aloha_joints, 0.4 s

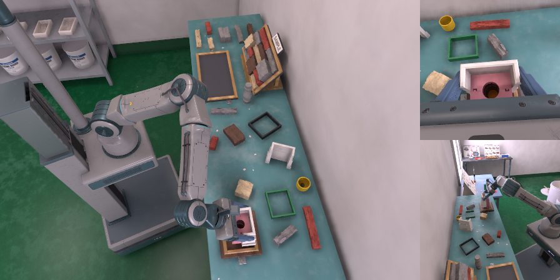R joints 27 58 -75 99 105 85 71, 365 -545 136, 69 -21 -69, -30 -95 -1, 86. Torso joints 437. Base. Camera 192 -749 1019, 18 51 -84, 92 -39 -4
[0.470, 1.013, -1.304, 1.734, 1.828, 1.476, 1.237, 0.78, 0.437, 0.000, 0.000, 0.000]

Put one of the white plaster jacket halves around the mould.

[0.483, 1.035, -1.264, 1.757, 1.857, 1.460, 1.192, 0.69, 0.438, 0.000, 0.000, 0.000]
